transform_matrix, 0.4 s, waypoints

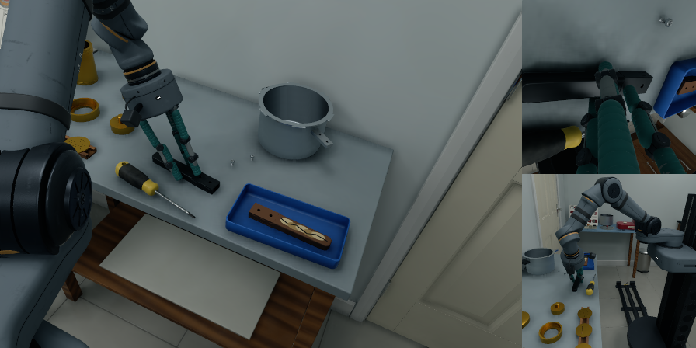R 564 88 24, -5 -46 -89, 81 -54 23, 33. Base. Camera 66 -242 592, 68 23 -69, 41 -91 10
matrix: 0.586 0.809 -0.053 0.564 0.705 -0.541 -0.458 0.088 -0.399 0.231 -0.887 0.024; gripper: 0.033
base: 0.000 0.000 0.000

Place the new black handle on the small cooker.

matrix: 0.594 0.802 -0.052 0.564 0.698 -0.547 -0.463 0.086 -0.399 0.239 -0.885 0.034; gripper: 0.024
